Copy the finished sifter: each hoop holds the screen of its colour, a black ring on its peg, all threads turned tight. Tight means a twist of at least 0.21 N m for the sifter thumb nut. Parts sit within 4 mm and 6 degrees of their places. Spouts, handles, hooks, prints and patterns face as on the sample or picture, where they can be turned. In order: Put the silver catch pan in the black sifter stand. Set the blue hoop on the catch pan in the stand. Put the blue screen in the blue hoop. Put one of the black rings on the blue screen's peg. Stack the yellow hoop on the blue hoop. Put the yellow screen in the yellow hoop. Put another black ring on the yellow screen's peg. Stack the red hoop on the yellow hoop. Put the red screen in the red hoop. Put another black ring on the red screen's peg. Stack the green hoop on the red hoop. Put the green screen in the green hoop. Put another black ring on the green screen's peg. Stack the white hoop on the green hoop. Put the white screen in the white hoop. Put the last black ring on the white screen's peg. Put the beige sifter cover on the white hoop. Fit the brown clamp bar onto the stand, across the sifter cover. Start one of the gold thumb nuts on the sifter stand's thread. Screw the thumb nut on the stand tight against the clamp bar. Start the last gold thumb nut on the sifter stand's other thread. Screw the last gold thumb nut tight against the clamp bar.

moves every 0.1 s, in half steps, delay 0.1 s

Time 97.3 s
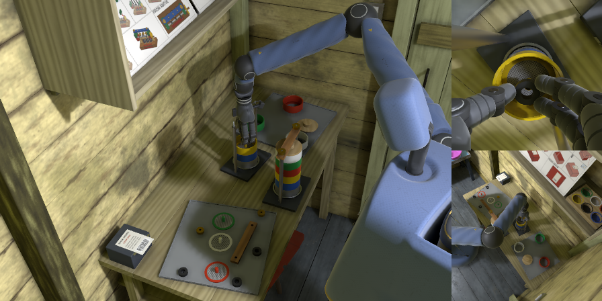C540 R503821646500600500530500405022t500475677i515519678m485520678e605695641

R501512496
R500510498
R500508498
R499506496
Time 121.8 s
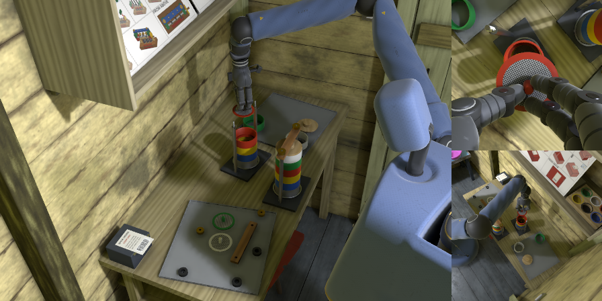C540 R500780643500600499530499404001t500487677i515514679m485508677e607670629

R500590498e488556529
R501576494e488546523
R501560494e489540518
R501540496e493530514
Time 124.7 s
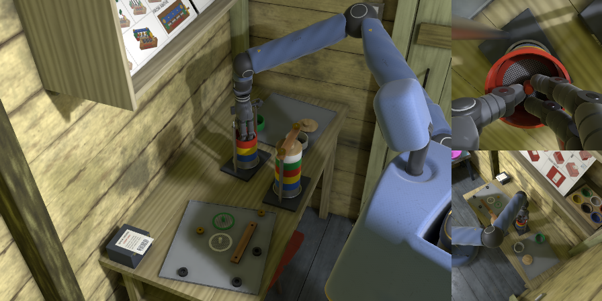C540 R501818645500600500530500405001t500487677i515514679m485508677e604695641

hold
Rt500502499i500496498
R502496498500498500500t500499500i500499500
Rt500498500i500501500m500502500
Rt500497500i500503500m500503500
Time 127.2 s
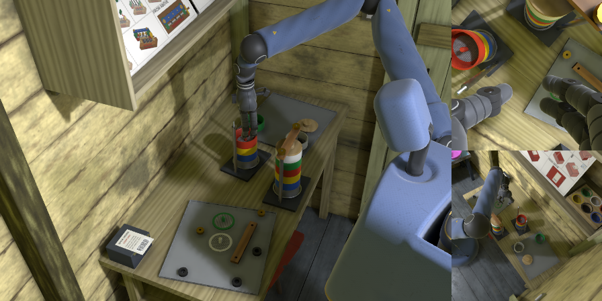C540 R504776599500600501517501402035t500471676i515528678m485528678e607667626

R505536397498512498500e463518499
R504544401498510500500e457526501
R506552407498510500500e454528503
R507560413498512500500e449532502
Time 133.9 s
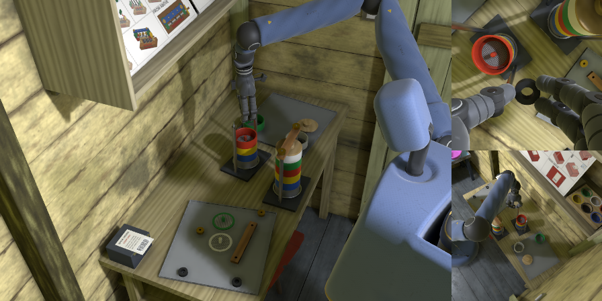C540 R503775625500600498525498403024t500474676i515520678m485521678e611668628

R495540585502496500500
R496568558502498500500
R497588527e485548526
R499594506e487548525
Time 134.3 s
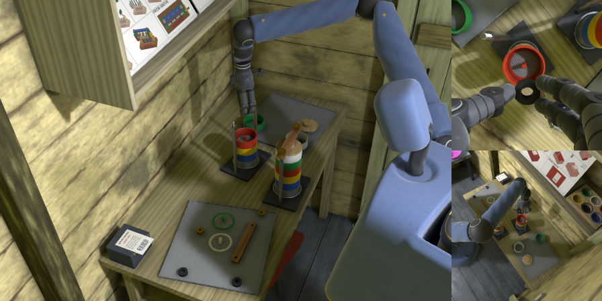C540 R502784644501600498529498404024t500474676i515520678m485521678e609675632

R500590498e487550525
R501576496502500502500
R501560494
R501540494
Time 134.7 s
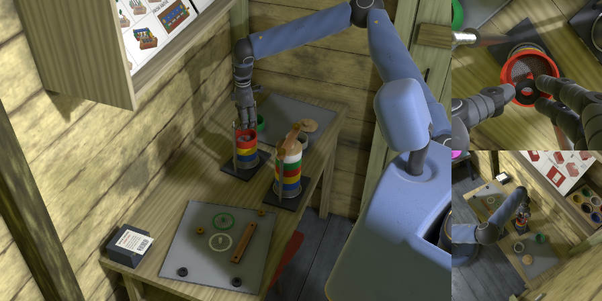C540 R502804646501600499529499404024t500474676i515520678m485521678e606684637

R499524496
hold
hold
R500496498
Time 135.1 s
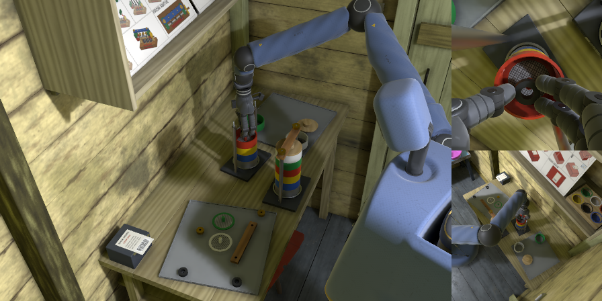C540 R502811646500600500529500404024t500474676i515520678m485521678e606688638

hold
hold
R501502496
R501506494
R501508496
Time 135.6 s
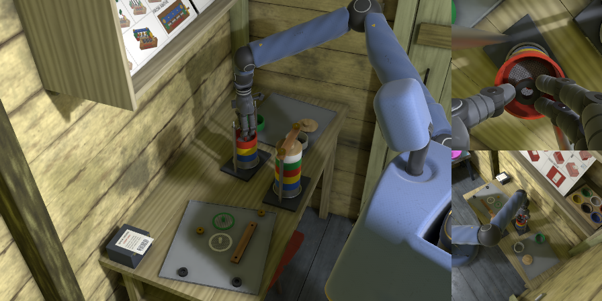C540 R502811645500600500529500404024t500474676i515520678m485521678e606688639

R503510495
R503512495
R501512496
R499508496
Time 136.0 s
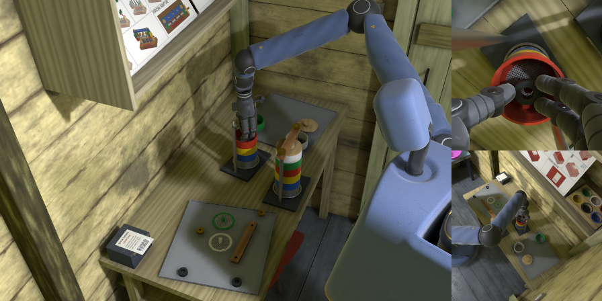C540 R503814645500600500529500404024t500474676i515520678m485521678e605690639

R499506496
hold
hold
hold
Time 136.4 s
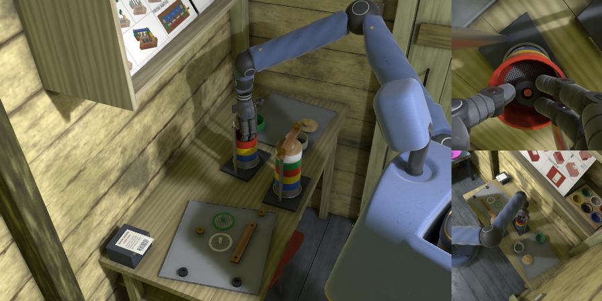C540 R503816645500600500529500404024t500474676i515520678m485521678e605691640

R502496498500498500500t500502499i500498499m500498499
Rt500499500i500499500m500499500
Rt500498500i500502500m500502500
R500494498
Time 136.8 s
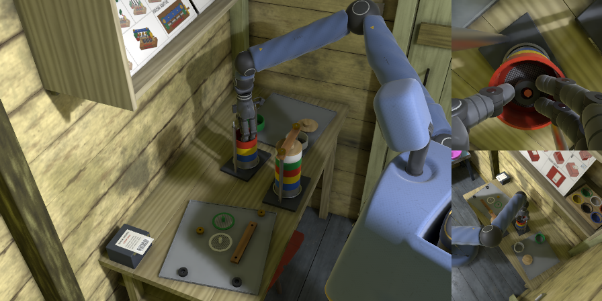C540 R503816645500600500530500405025t500473676i515520678m485521678e605691640

R499480496e497490495
R499462496i500502500m500502500
R499434496502502500500t500501500i500503500m500502500
R502414498t500497500i500507500m500506500
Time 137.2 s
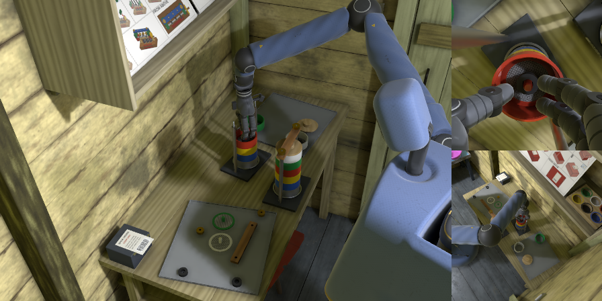C540 R503810645500600500530500405028t500472676i515523678m485524678e606688639

R500398498500500500500t500489500i500514500m500514500e510454478
R500392500t500480500i500521500m500521500e507450474
R502396510t500475500i500526500m500525500e507454474
R510408527t500473500i500527500m500527500e508462478
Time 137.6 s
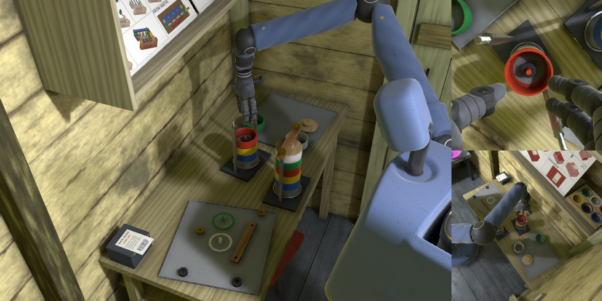C540 R503788646499600500529500404058t500458677i515539678m485540678e609678634

R519430555
R529454582
R534478597
R533494600i500502500
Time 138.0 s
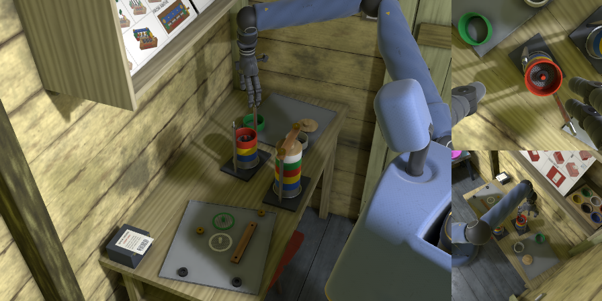C540 R508775660499600499529500404103t500436677i515562678m485562678e613671631

R531508600e491516508
R530518596
R523532593
R516548589
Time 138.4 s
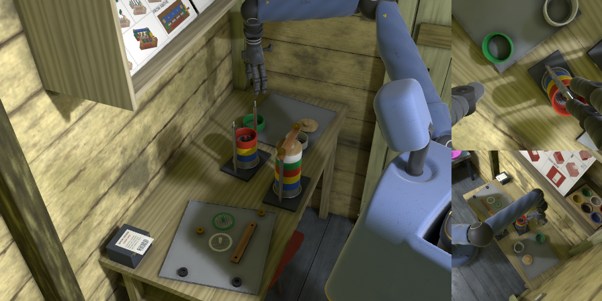C540 R515778683500600499529499404104t500436677i515563678m485562678e613674633

R507568576
R498580562
R491590545
R488598531e470584531
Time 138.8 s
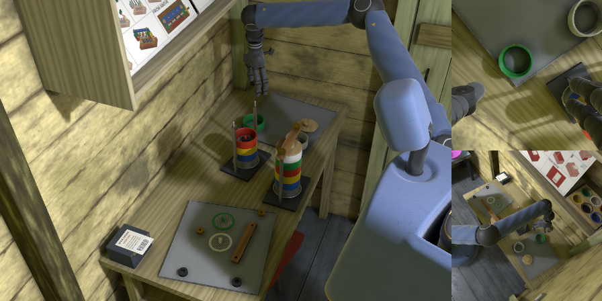C540 R516794700500600499529499404104t500436677i515563678m485562678e607685637

R490604520
R495606513e484588530
R495600507e490588529
R498594502e490578522
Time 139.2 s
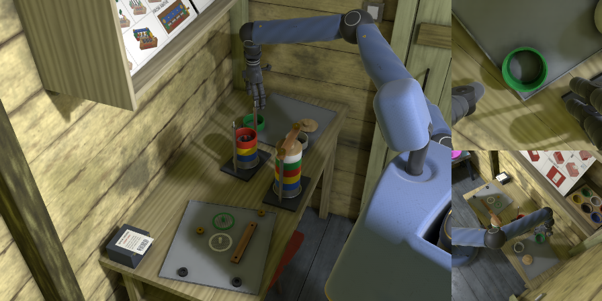C540 R514817705500600499529499404104t500436677i515563678m485562678e603702643

R500578498
R501560496e492552512
R501540496e494550511
R501524496e496542509
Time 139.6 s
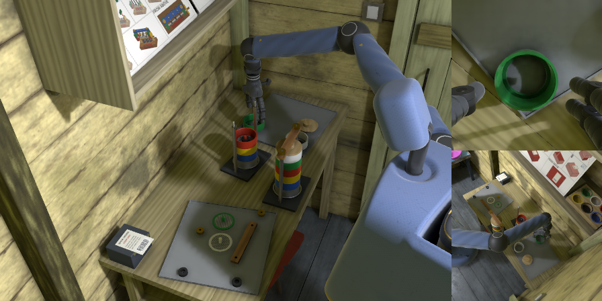C540 R514834706500600500529500404104t500436677i515563678m485562678e602714647

R500510498e493526504
Re490514500
R501496496
hold
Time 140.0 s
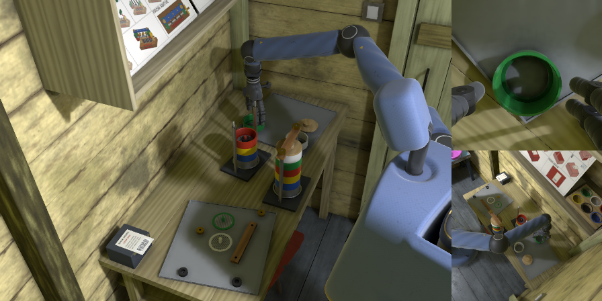C540 R514836706500600500529500404104t500436677i515563678m485562678e603718648

R502498498
R500502498
R497506496
R497510496
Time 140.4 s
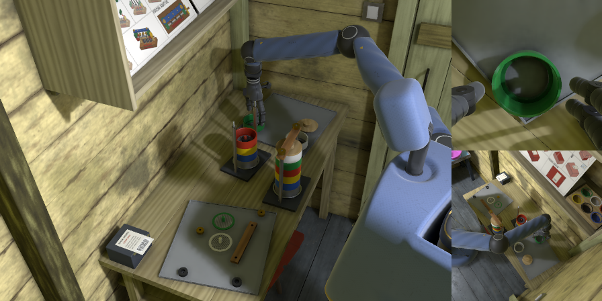C540 R514837706500600500529500404104t500436677i515563678m485562678e603719648

R499514496
R500518498
R502518498
R501518496
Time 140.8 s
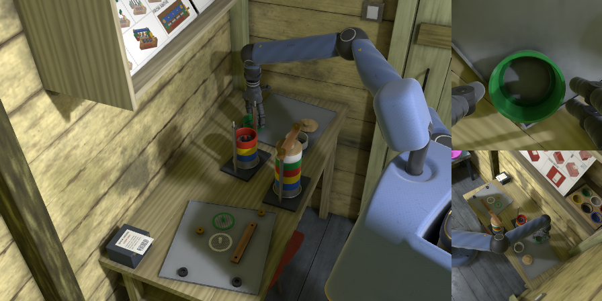C540 R513841706500600500529500404104t500436677i515563678m485562678e602721649

R501516496
R500512498
R500506498t500505500i500496500m500496500
R501502496t500506500m500495500
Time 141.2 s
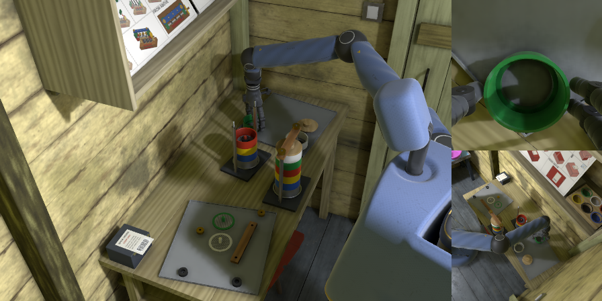C540 R513845706500600500529500404104t500436677i515563678m485562678e602724649

R501500496i500496500m500495500
Ri500495500m500495500
R500496498m500495500
Rt500498500i500495500m500495500
Rt500501500i500499500m500499500
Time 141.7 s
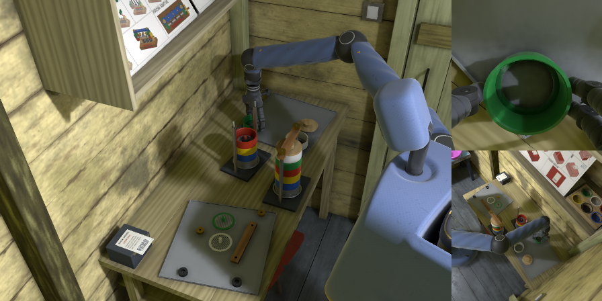C540 R513846706500600500529500404094t500441677i515557678m485556678e602724649

Rt500506500i500497500m500496500
Rt500512500i500494500m500494500
Rt500513500i500492500m500492500
Rt500513500i500490500m500489500
R501494496i500489500
R502480498
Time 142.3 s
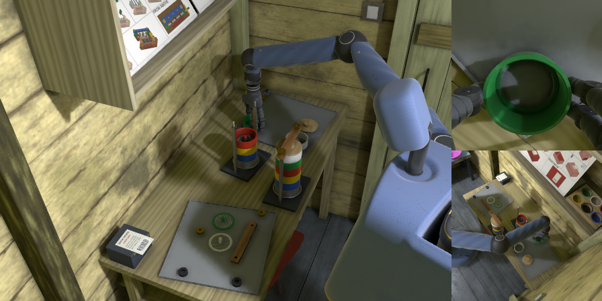C540 R513846706500600500529500404091t500442677i515556678m485555678e602724649

R500462498t500513499
R501438496
R506418491
R515406483
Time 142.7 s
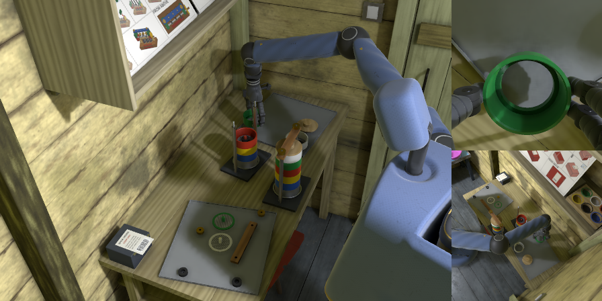C540 R514836705499600500529500404090t500442677i515556678m485555678e603720649

R523402473
R532404465500500498500e538448494
R541410459e544444493
R544414454
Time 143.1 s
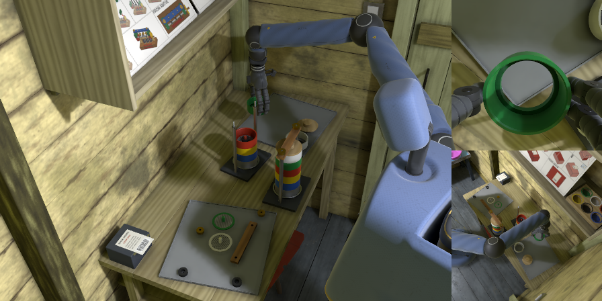C540 R519816699499600501529501404090t500442676i515556678m485555678e613708648

R545414452
R547416452
R547418450
R542416446
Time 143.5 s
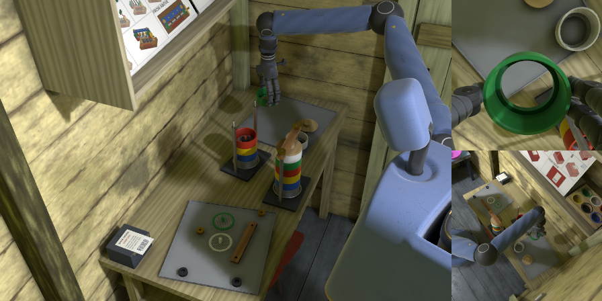C540 R530798689499600501529501404090t500442676i515556678m485555678e628696646

R535416444e540456484
R522420438e522432469
R507426433e506416458
R484436430e486430460
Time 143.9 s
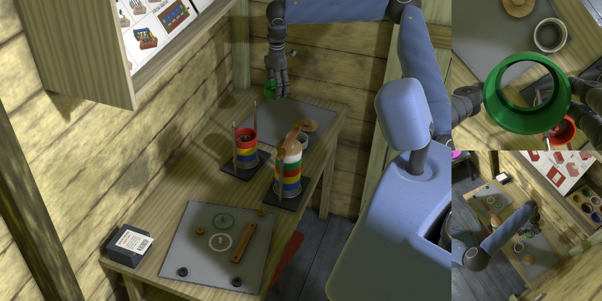C540 R536781677499600501529501404090t500442676i515556678m485555678e639685642

R463450428e468440462
R445468430e451456469
R429476431e439474480
R421486434e430492486
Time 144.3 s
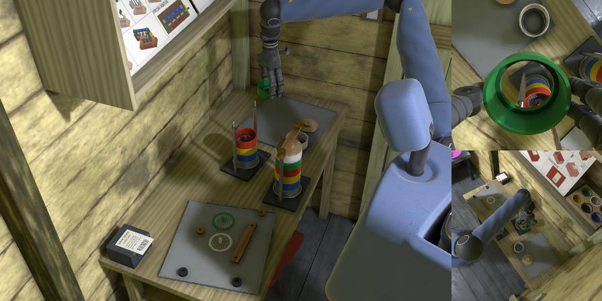C540 R527771662500600500529500404090t500442676i515556678m485555678e633670633

R418494439e428500488
R423504444e431506492
R432512448e440510494
R449526461
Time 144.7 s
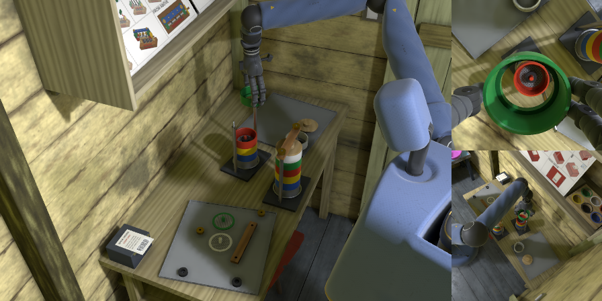C540 R509771649501600500529500404090t500442676i515556678m485555678e617668630

R466540474
R483558485
R494574493
R499584496
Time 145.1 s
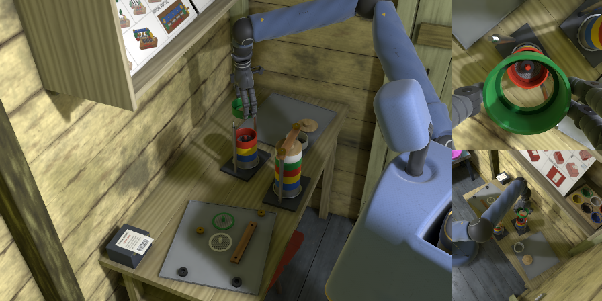C540 R503783645501600500529500404090t500442676i515556678m485555678e609673631

R499584496
R501572496
R501554496
R501536496
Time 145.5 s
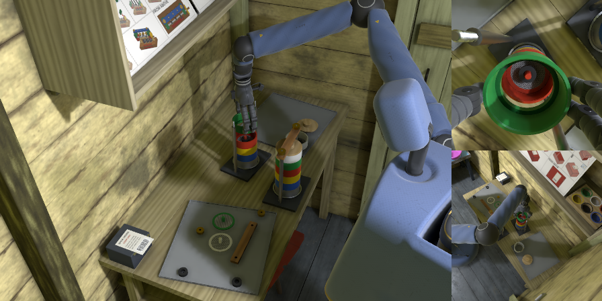C540 R502801645501600500529500404090t500442676i515556678m485555678e607683636

R501522496
R499508496
hold
hold
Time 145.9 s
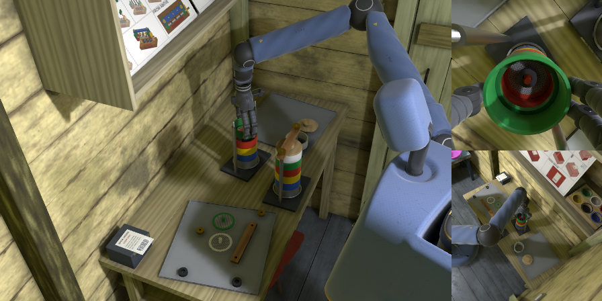C540 R502806645501600500529500404090t500442676i515556678m485555678e606687638

hold
R502498498
R502500498
R501502496
R499504496
R499504496
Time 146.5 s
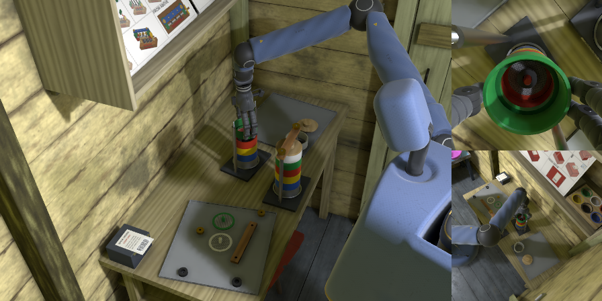C540 R503806645501600500529500404090t500442676i515556678m485555678e607687638

R499506496
R502506498
R502506498
R500506498
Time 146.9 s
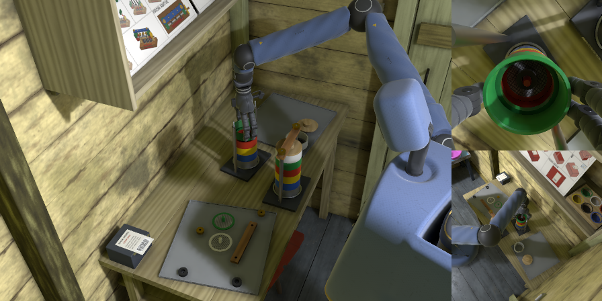C540 R503808645501600500529500404090t500442676i515556678m485555678e606688639

R499506496
R499506496
R501506496
R502496498
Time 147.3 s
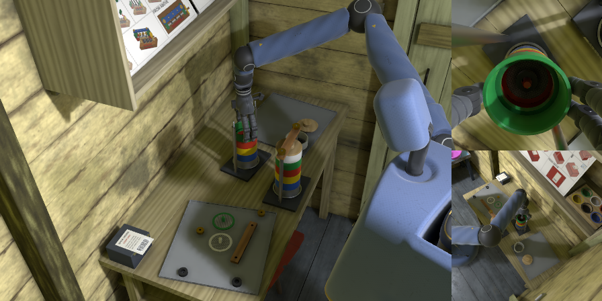C540 R502810645500600500529500404090t500442676i515556678m485555678e606689639

hold
hold
hold
hold
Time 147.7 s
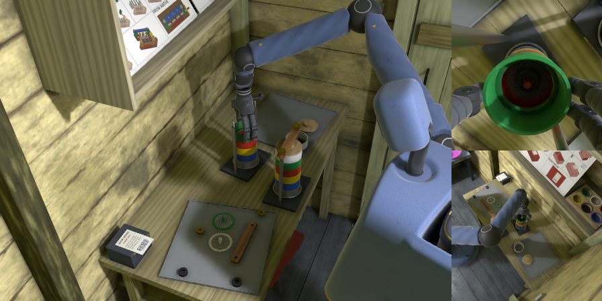C540 R503810645500600500529500404090t500442676i515556678m485555678e606689639

hold
R499498496500498500500t500508500i500494500m500494500
Rt500501500i500499500m500499500
Rt500499500i500501500m500501500
R502494498t500498500i500503500m500503500
R502480498t500497500i500504500m500504500
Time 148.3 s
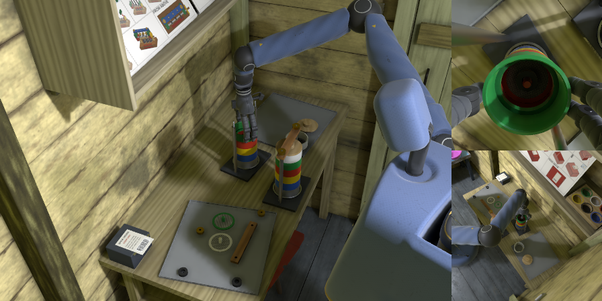C540 R502810645500600500530500405093t500441676i515556678m485556678e606689639

R500462498500502502500t500494500i500506500m500507500
R499440496
R501420496t500507501i500496500m500495500
R499404496t500516501i500489500m500488500e501454475
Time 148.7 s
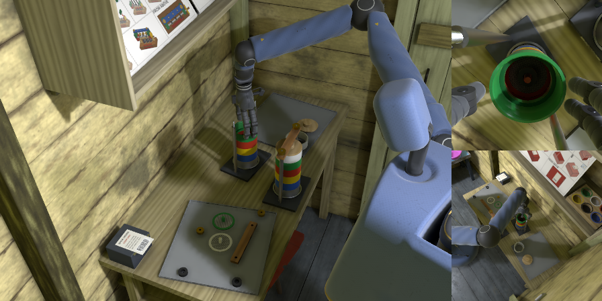C540 R503803645499600500529500404104t500435676i515562678m485562678e608686638

R496400493t500515500e498448470
R492404473i500489500m500488500
R486420450t500502500i500488500m500488500
R479448427t500505500i500488500m500488500e472458465
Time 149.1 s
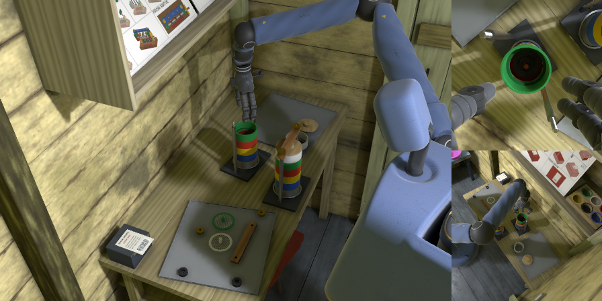C540 R502782642499600500529500404077t500450677i515551678m485550678e610675632

R471476408t500511500i500488500m500488500e465456460
R469496398t500512500i500488500m500488500e461478471
R471514400t500512500i500487500m500487500e461502488
R472530404t500512500i500487500m500487500
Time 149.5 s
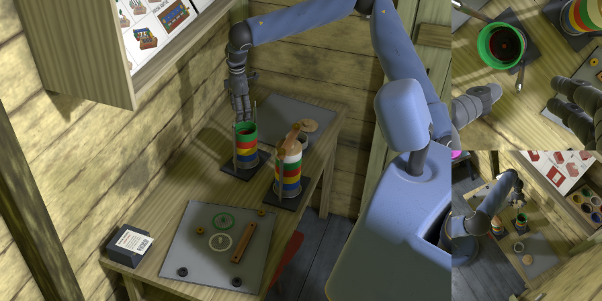C540 R496775624500600501529501404054t500459677i515537679m485535678e604666625

R473540408t500513500i500487500m500487500
R474552411t500513500i500494500m500494500
R477558415t500506500i500494500m500495500e449532500
R478566421i500498500m500499500e449534498
